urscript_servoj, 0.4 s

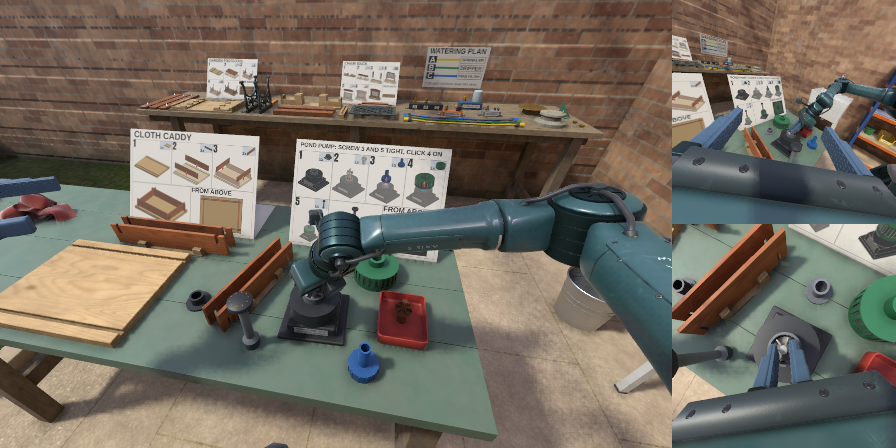R joints 84 29 -98 104 -121 67 60, 506 -47 902, 41 16 -90, 38 -93 0, 16. L joints 35 53 -3 82 -49 82 -60, 504 316 1142, 28 -96 -7, -96 -29 2, 110. Torso joints 396. Base. Camera 115 -16 1340, 80 -15 -59, -19 -98 0
servoj([1.4643, 0.5077, -1.7048, 1.8123, -2.1086, 1.1632, 1.0501]) # right
rq_move(219) # right
servoj([0.6185, 0.9178, -0.0554, 1.4252, -0.8519, 1.4310, -1.0510]) # left
rq_move(0) # left
set_torso([0.396])
set_base([0.000, 0.000, 0.0000])

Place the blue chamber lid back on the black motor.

servoj([1.5430, 0.5255, -1.6767, 1.8288, -1.9677, 1.1972, 0.9276]) # right
servoj([0.6178, 0.9171, -0.0558, 1.4252, -0.8527, 1.4305, -1.0521]) # left
